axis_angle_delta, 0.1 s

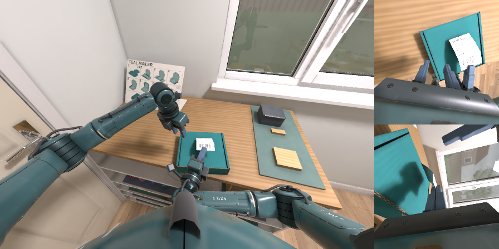R 443 -74 961, 91 -41 -4, 5 0 100, 0. L 509 25 1002, 13 -22 -97, -58 -81 11, 36. Base. Camera 112 -1 1421, 73 -1 -68, -1 -100 0

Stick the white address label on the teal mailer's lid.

right position: 0.0 0.0 0.0; rotation: 0.36 0.28 0.89 0.2; gripper: 0.0
left position: 0.0 0.0 0.0
base: 0.0 0.0 0.0
